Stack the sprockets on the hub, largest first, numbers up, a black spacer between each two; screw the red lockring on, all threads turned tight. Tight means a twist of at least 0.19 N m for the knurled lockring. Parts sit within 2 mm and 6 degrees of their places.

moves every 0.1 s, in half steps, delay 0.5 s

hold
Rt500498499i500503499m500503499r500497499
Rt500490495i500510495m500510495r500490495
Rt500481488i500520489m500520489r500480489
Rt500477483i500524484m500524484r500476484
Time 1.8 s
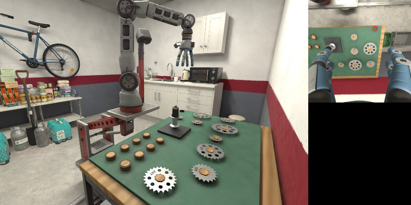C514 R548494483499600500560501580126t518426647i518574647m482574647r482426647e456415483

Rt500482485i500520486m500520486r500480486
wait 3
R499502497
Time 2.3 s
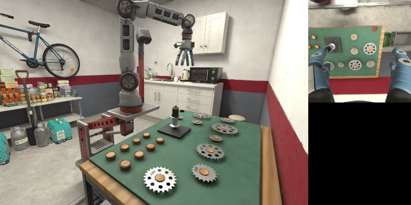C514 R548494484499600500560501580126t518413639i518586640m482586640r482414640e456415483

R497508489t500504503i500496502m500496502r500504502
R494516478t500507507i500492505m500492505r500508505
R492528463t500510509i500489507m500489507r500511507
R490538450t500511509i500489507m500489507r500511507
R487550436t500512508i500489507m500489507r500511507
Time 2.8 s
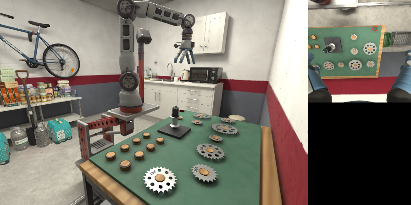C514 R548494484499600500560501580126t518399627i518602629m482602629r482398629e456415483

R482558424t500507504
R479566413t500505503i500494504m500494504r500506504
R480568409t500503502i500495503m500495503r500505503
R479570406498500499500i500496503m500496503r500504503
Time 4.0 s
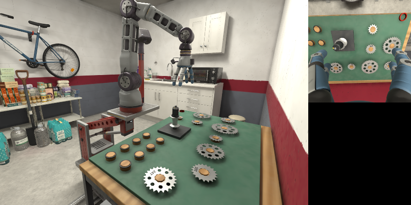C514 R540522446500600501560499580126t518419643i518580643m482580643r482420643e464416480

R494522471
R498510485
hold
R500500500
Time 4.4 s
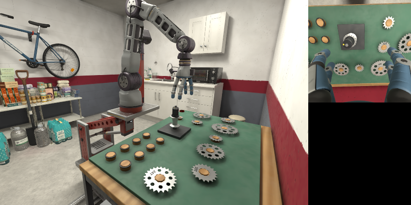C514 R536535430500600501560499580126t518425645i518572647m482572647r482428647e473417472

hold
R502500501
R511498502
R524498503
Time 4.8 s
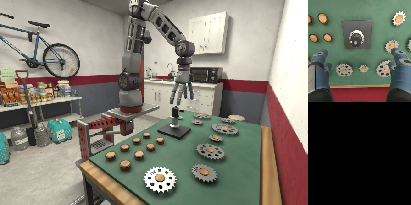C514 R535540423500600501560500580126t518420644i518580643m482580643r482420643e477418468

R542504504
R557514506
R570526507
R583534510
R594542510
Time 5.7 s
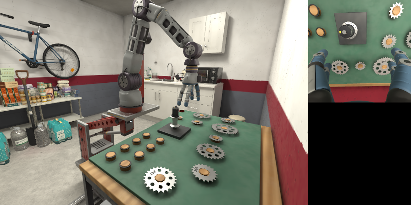C514 R548543424499600500560500580126t518420644i518580643m482580643r482420643e489422463

R596554511
R590554509
R581552509
R566548507
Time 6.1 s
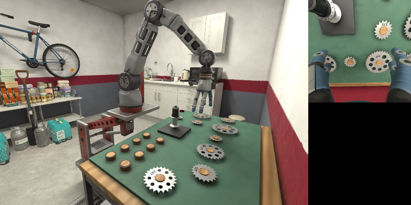C514 R568553426499600500560500580126t518420644i518580643m482580643r482420643e507431458

R552540506
R535532504
R521526503
R509514501
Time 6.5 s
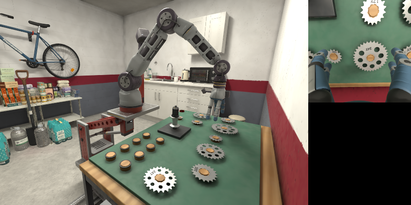C514 R585562428499600500560500580126t518420644i518580643m482580643r482420643e519439456

hold
hold
hold
R502508501500492500500
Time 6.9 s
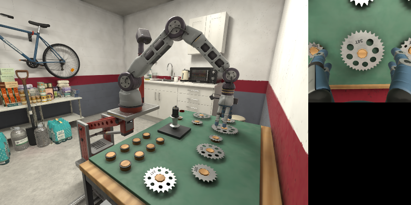C514 R597571429499600500560500580126t518420644i518580643m482580643r482420643e530449455

R502516501500484500500
R504522500500476500500
R504520500500472500500
R503524502500476500500
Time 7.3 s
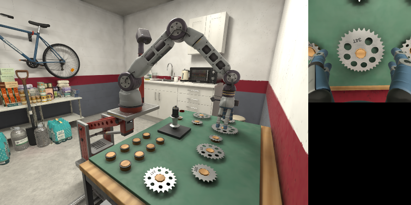C514 R598573429500600500560500580126t518420644i518580643m482580643r482420643e530450455

R502526501500484500500
R500526500
R500520500
R500512500
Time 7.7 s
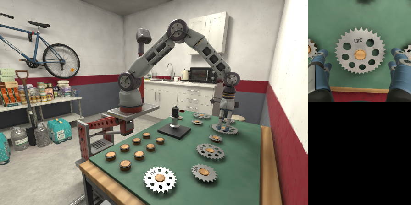C514 R598576429500600500550500587126t518420644i518580643m482580643r482420643e532451455

hold
hold
Rt500508503i500499501m500499501r500501501
Rt500511503i500495503m500495503r500505503
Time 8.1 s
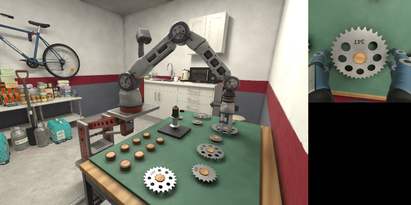C514 R598581430500600500541500591126t518420644i518580643m482580643r482420643e534454454

Rt500509502i500492503m500492503r500508503
Rt500499500i500494503m500494503r500506503
Rt500493498i500499500m500499500r500505501
Rt500496499i500499501m500498501r500505502
Rt500505502i500489504m500489504r500516505
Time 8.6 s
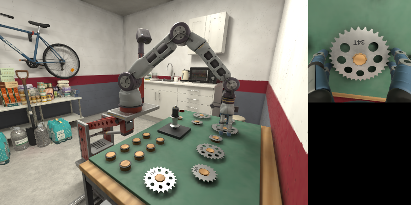C514 R599582430500600500541500591126t518421644i518580643m482580643r482420643e535455454

Rt500513504i500478506m500478506r500525506
Rt500515504i500475506m500475506r500528506
Rr500528506
Rt500511503r500529506
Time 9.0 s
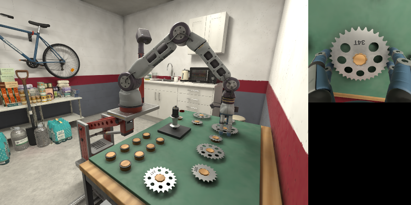C514 R599582430500600500541500591126t518423645i518576645m482576645r482426646e535455454

Rr500528505
Rr500528506
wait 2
R500492500
R500482500
R496472500
R491466499
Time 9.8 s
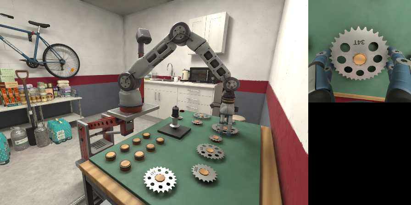C514 R599582430500600500541500591126t519427646i518573647m482573646r482427646e535455454

R478456498
R462452498
R444442497500502500500
R430440496500504500500
R417436495500506500500
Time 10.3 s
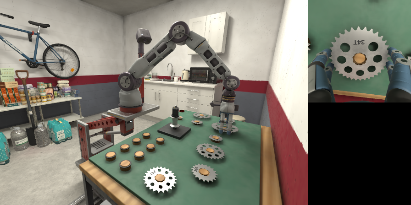C514 R598578430500600500541500591126t519427646i518573647m482573646r482427646e532452454

R410438495500510500500
R407438496500512500500
R405442495500514500500
R404446494499514502500
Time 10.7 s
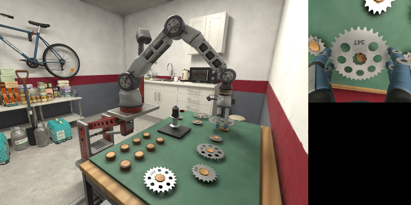C514 R591570429500600500541500591126t519427646i518573647m482573646r482427646e525445456

R399450493501514503500
R396456494501514503500
R396462494502512501500
R401474495500510500500
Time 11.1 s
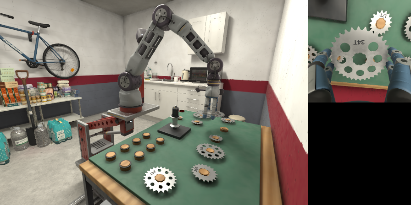C514 R573557428501600500547500588126t519427646i518573647m482573646r482427646e509432458

R407484496499506502500
R420496497499504502500
R435506496
R454512496
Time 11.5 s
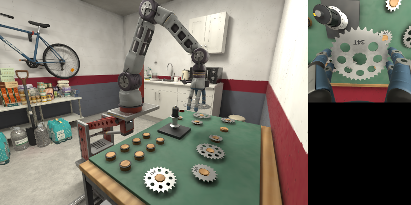C514 R553547427500600500555500583126t519427646i518573647m482573646r482427646e491423463

R469510498
R485506498
R496502500t499511503i501478505m501479505r501529506
hold
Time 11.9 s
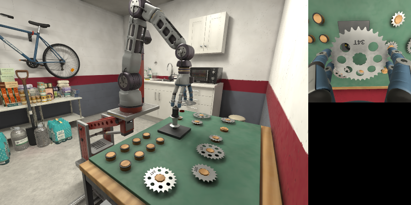C514 R534543427501600500560500580126t519427646i518573647m482573646r482427646e477418468

hold
R500508500502500501500
R499516502503500502500
R500520500
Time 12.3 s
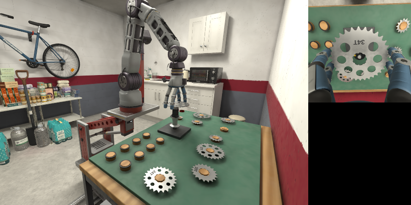C514 R527545426501600500560500580126t519427646i518573647m482573646r482427646e474418469

R500518500
R500518500
R500518500
R500520500
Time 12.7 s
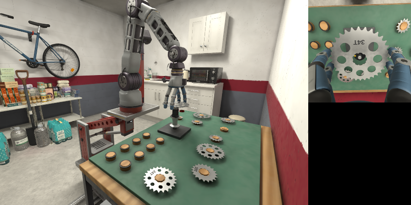C514 R527546426500600500560500580126t518427646i518573646m482573646r482427646e475418469

R500524500
R500526500
R500526500
R500526500
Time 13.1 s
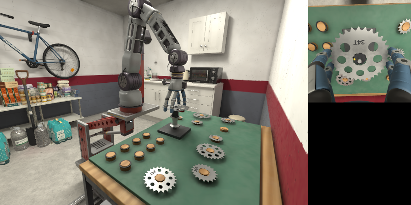C514 R527550426499600501560499580126t518427646i518573646m482573646r482427646e478419466

R500526500
R500520500
R500512500
hold
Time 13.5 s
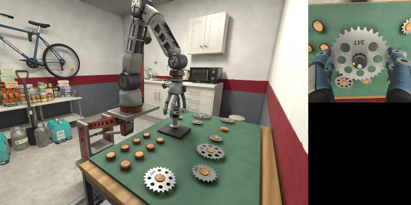C514 R527555426499600501560499580126t518427646i518573646m482573646r482427646e481420463

hold
hold
Rt500506502i500489503m500489503r500515504
Rt500499500i500500501m500500501r500500501
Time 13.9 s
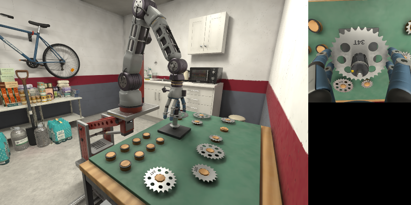C514 R527560426499600501560499580126t518427646i518573646m482573646r482427646e484421460

Ri500501500m500501500r500499500
R500500500t500499500
Ri500500499m500500501r500500501
Rt500499500i500501500m500501500r500499500
Rt500495498i500504498m500504498r500496498
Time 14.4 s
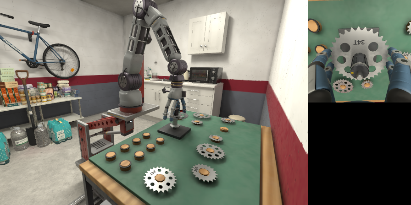C514 R527561426499600501560499580126t518427646i518573646m482573646r482427646e485422460

Rt500495497i500505497m500504497r500496497
Rt500497498i500503498m500503498r500497498
hold
hold
hold
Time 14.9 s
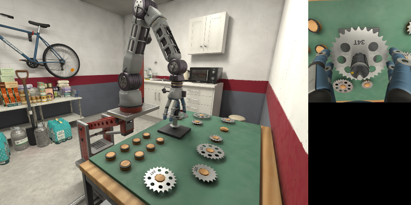C514 R527561426499600501560499580126t518424646i518576646m482576646r482424646e485422460

R500494500
R500486500
R498474499
R498464499
R494452494500498500500t500505504i500497502m500495503r500505503
R489442484500496500500t500509503i500494503m500491503r500508503
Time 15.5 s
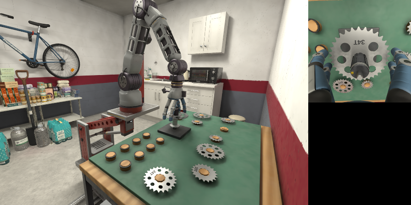C514 R527561426499600501560499580126t518421643i518579643m482579644r482421644e485422460

R479440469500488500500t500512502i500490503m500488502r500511502
R468444453500478500500t500510501i500489502m500488501r500512501
R459460443500470500500t500504500i500490501m500490500r500511500
R459478440500466500500i500490500m500490500r500511500
